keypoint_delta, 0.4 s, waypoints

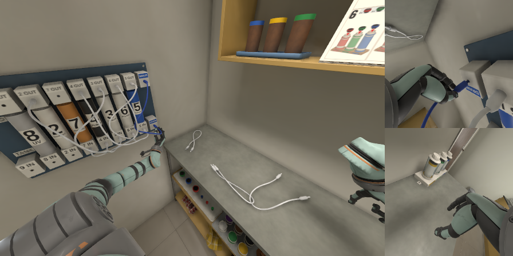R 511 420 183, 6 99 11, 61 5 -79, 32, tips 13 9 105, 13 70 105, 6 37 62. L -219 436 659, -20 -82 54, -54 -37 -76, 3, tips 12 -28 104, 18 -45 105, 4 -41 105. Base. Head 36 32. Camera 1514, -1 55 84, 100 2 0

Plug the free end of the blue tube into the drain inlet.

R502500501495501501500501493t500499500i500501500m500500500 L491500512502503503497499496t501493498i500505498m500501499 B500500500 E499500
